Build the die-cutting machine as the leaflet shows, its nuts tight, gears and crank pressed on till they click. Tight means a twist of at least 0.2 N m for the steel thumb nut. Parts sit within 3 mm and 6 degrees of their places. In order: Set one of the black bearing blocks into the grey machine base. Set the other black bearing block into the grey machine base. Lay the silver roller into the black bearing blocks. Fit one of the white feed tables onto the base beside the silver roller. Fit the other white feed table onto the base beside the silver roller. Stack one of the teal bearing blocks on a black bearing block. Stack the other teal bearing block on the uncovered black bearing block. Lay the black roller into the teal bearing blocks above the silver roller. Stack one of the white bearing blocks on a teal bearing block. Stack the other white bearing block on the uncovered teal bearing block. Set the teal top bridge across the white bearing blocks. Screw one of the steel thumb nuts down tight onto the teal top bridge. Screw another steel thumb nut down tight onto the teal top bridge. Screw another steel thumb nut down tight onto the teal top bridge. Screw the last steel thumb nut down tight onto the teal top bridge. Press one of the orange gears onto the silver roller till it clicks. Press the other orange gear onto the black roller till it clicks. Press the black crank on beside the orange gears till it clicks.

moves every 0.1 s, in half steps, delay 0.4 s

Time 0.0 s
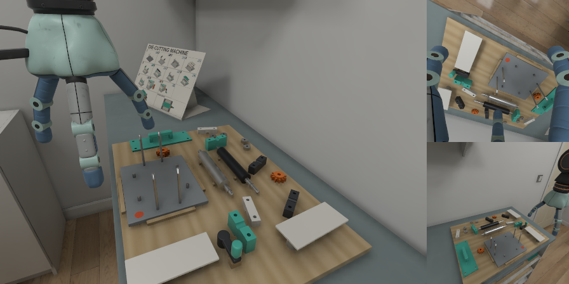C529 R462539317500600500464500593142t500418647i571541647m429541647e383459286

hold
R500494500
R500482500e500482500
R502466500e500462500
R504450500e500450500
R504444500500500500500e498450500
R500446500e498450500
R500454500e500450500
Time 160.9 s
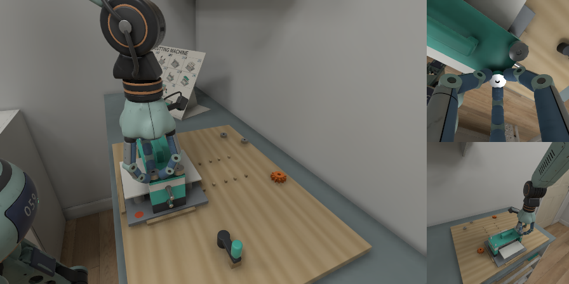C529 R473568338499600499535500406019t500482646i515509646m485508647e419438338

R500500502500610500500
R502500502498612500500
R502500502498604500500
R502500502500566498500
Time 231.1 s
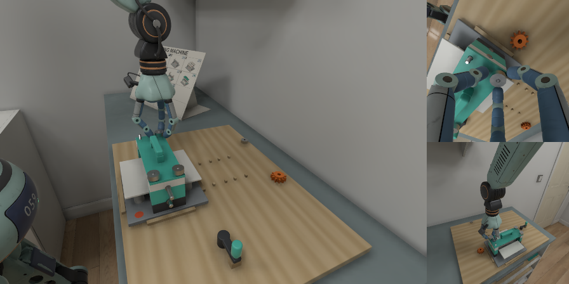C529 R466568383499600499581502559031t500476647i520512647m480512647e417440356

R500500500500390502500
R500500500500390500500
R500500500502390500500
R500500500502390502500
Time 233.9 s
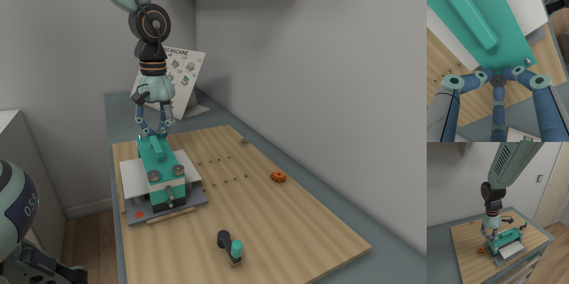C529 R466568383500600499429500571017t500484646i515507646m486510646e417440356

R500498502500602500500
R502498502500602500500
R502500502498604498500
R502500500498602498500
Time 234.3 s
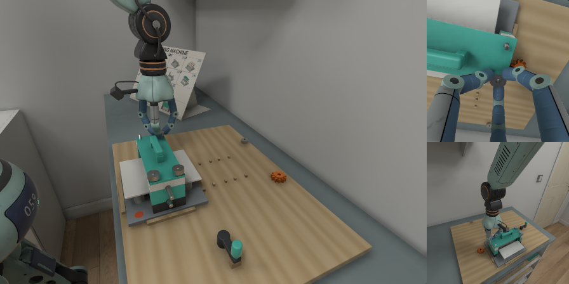C529 R466568383499600499499501600017t500484646i515507646m486510646e418440356

R502498500500602498500
R502498500500604500500
R502500500500604500500
R502500500500604498500i474491484m522482483
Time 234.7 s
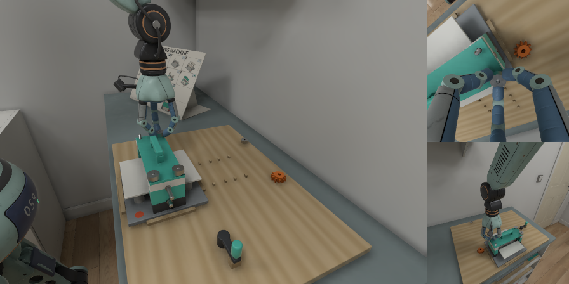C529 R466568383499600498568502574017t500484646i515507646m485509646e418440356

R502498500500604498500
R500498500500602498500
R500500498500604500500i473493484m521480483
R500498498500602500500
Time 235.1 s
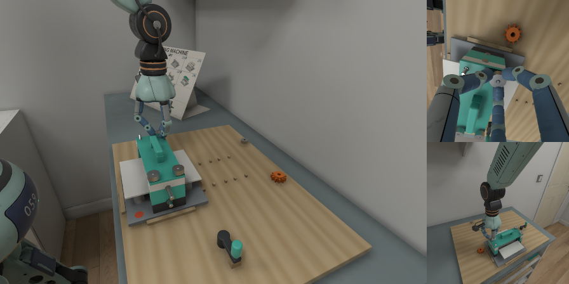C529 R466568384499600499600501506017t500484646i515506646m486509646e418440356

R500498498498590500500i471496484m519477483
R500498498498574498500
R500498498500552498500i470499484m517474483
R500498498500534500500
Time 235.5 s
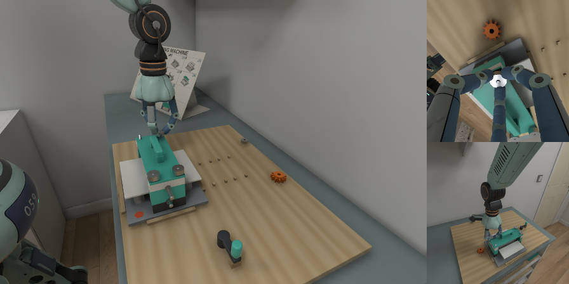C529 R466569384499600499576501436017t500484646i516504646m487512646e418440356

R500500500500496500500t501520489i470501484m516472483
hold
Rt501520489i470502484m516471482
hold
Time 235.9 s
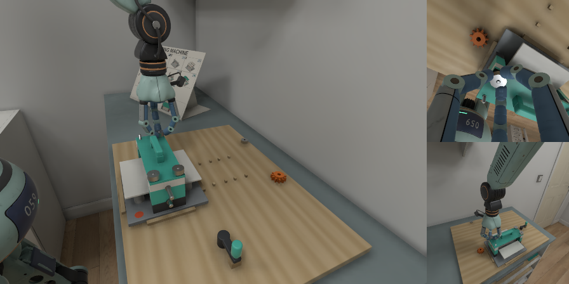C529 R466569384499600499541500409017t500485646i516503646m488513646e418440356

hold
R498498498t501516492i475501488m515476486
Rt500506497i491499496m507492496
R498496498t500499500i501500500m499500500
R500492500500500500500t500497500i502502500m497501500
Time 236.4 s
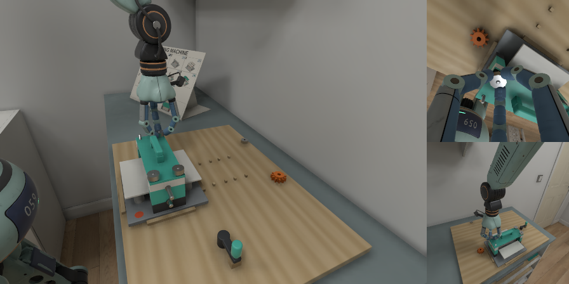C529 R466569384499600499543500410017t500484646i516504646m487512646e418440356

R506474503500494500500t500496500i503503500m495502500
R517460510500484500500t500493500i504507500m493501500
R542476524500460500500t500494500i503506500m494500500
R567504538500438500500m496498500
R580524545500426500500t500499500m499498500
R580530543500426500500i500501500
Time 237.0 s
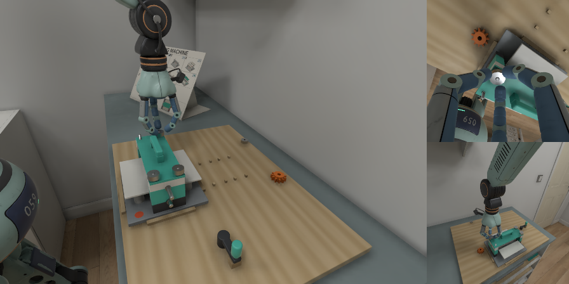C529 R467565384499600499546500411024t500481647i519506646m484514646e416439356

R578532543500424500500
R578532543500424500500
R580534545502424498500
R578534543502426498500
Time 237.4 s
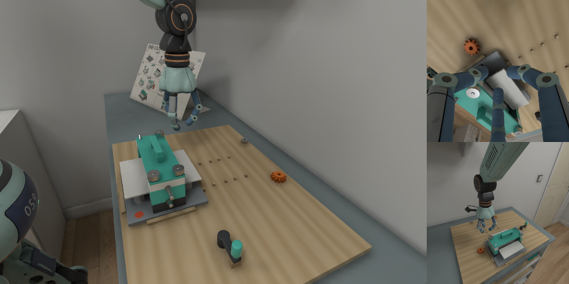C529 R479565391499600499576500435033t500476647i521511646m479513646e423444360

R578532543502424498500
R578532543500424500500
R578532543500424500500
R578532545502426498500
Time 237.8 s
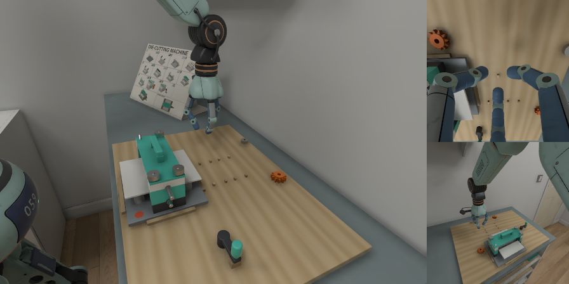C529 R498573402499600499600501493032t500476647i521511646m479512646e436457367

R574530543502430498500
R569528538502436498500
R554522529500450498500
R536514519500466498500
